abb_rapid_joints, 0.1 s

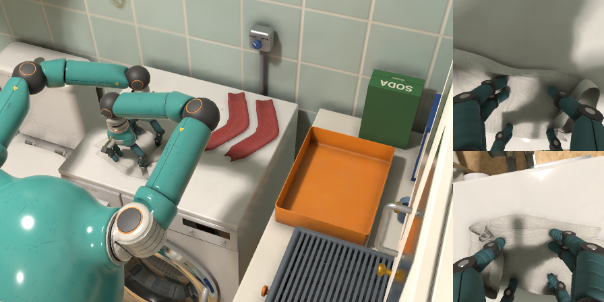R joints 131 38 -94 104 101 -74 6, 439 24 869, 5 -2 -100, 10 99 -1, 71, tips 0 -47 145, 12 42 146, -12 40 147. L joints 125 39 -92 79 -72 80 -33, 544 16 869, -5 -1 -100, -12 -99 2, 64, tips 0 40 146, 12 -42 146, -12 -40 147. Torso joints 383. Base. Camera -564 -744 2181, 63 28 -72, 37 -93 -3
T_ROB_R: MoveAbsJ [131.0,38.3,-93.6,103.7,101.4,-74.3,6.4], vmax, fine, tool0;
T_ROB_R: g_MoveTo 71.0;
T_ROB_R: Set_thumb [0.0,-47.1,145.4];
T_ROB_R: Set_index [11.5,42.1,146.4];
T_ROB_R: Set_middle [-11.5,39.8,147.2];
T_ROB_L: MoveAbsJ [124.8,39.3,-91.9,79.0,-72.2,80.1,-33.4], vmax, fine, tool0;
T_ROB_L: g_MoveTo 64.2;
T_ROB_L: Set_thumb [0.0,40.5,145.7];
T_ROB_L: Set_index [11.5,-42.0,146.2];
T_ROB_L: Set_middle [-11.5,-39.7,147.0];
Set_torso [382.6];
Set_base [0.0,0.0,0.0];

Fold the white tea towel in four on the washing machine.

T_ROB_R: MoveAbsJ [130.8,38.3,-93.9,103.8,101.2,-74.4,6.5], vmax, fine, tool0;
T_ROB_R: g_MoveTo 126.1;
T_ROB_R: Set_thumb [0.0,-68.9,144.4];
T_ROB_R: Set_index [11.5,92.0,134.7];
T_ROB_R: Set_middle [-11.5,67.5,146.2];
T_ROB_L: MoveAbsJ [124.6,39.0,-91.8,78.7,-72.1,80.0,-33.5], vmax, fine, tool0;
T_ROB_L: g_MoveTo 124.1;
T_ROB_L: Set_thumb [0.0,67.6,144.2];
T_ROB_L: Set_index [11.5,-90.3,135.1];
T_ROB_L: Set_middle [-11.5,-69.8,145.0];
Set_base [0.0,0.2,0.0];
